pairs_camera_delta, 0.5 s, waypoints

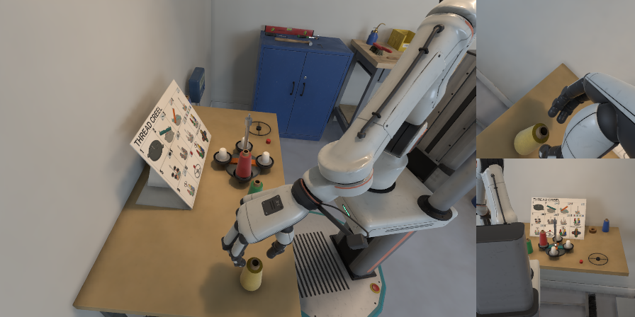R 43 226 551, -7 74 67, -99 4 -16, 52, tips 21 30 176, 34 103 178, 9 103 178, -14 57 94, -30 55 84. Base. Camera 666, 8 -74 -66

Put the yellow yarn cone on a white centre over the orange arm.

position x=-4 y=+41 z=+25 thumb thumb_x=+0 thumb_y=-1 thumb_z=+0 index index_x=+0 index_y=-1 index_z=+0 middle middle_x=+0 middle_y=+0 middle_z=+0 ring ring_x=+0 ring_y=+0 ring_z=+0 little little_x=+0 little_y=+0 little_z=+0 | base forward=+0 left=+0 turn_left=+0.0
